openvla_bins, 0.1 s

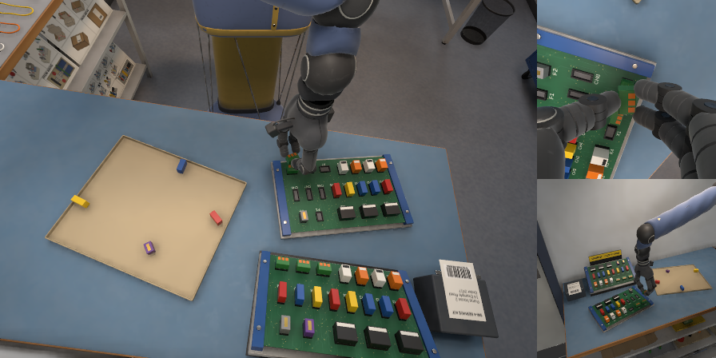R 59 -54 641, -11 41 90, -34 -87 36, 12, tips 0 -17 174, 15 17 177, -15 18 177. Camera 657, 9 -43 -90

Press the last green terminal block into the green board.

144 128 135 127 133 140 0 128 128 128 128 128 128 128 128 128
